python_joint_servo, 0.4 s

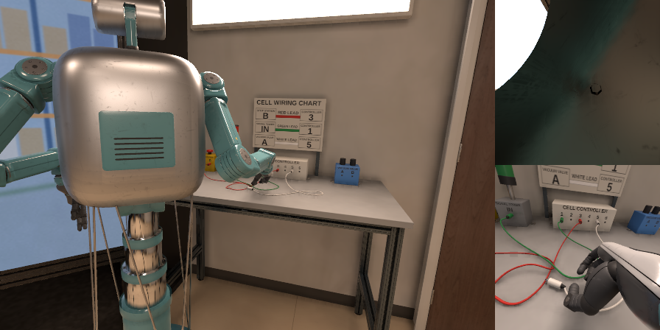R joints -41 0 53 120 51 -43 25, 187 -513 886, 50 23 -83, 42 -91 0, 12, tips 17 28 106, 18 66 108, 7 44 74. L joints -33 33 -20 140 17 -91 37, 94 195 843, -63 -8 -77, -78 6 63, 96, tips 15 12 123, 21 -106 124, 4 -106 125. Torso joints 394. Base. Camera -901 23 1228, 90 -40 -20, -40 -92 3
right.servo_j([-0.713, 0.004, 0.927, 2.090, 0.888, -0.752, 0.444])
right.gripper.move(0.012)
right.move_thumb(0.017, 0.028, 0.106)
right.move_index(0.018, 0.066, 0.108)
right.move_middle(0.007, 0.044, 0.074)
left.servo_j([-0.581, 0.572, -0.351, 2.446, 0.300, -1.595, 0.646])
left.gripper.move(0.096)
left.move_thumb(0.015, 0.012, 0.123)
left.move_index(0.021, -0.106, 0.124)
left.move_middle(0.004, -0.106, 0.125)
torso.move(0.394)
base.move(0.000, 0.000, 0.000)

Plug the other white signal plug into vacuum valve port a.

right.servo_j([-0.707, 0.006, 0.914, 2.078, 0.886, -0.745, 0.435])
